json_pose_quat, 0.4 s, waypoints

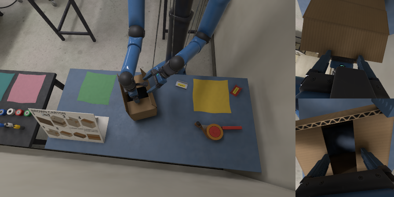R 568 -56 196, -5 6 -100, 76 65 0, 94. L 511 10 284, 48 -57 -67, 76 65 0, 81. Base. Camera 833 208 1067, -29 -19 -94, -41 91 -6
{"right": {"position": [0.568, -0.056, 0.196], "rotation": [0.036, -0.417, -0.908, -0.019], "gripper": 0.094}, "left": {"position": [0.511, 0.010, 0.284], "rotation": [0.371, 0.384, 0.828, -0.172], "gripper": 0.081}, "base": [0.000, 0.000, 0.000]}

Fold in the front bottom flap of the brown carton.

{"right": {"position": [0.569, -0.056, 0.195], "rotation": [0.038, -0.417, -0.908, -0.019]}, "left": {"position": [0.514, 0.008, 0.279], "rotation": [0.372, 0.383, 0.827, -0.176]}}
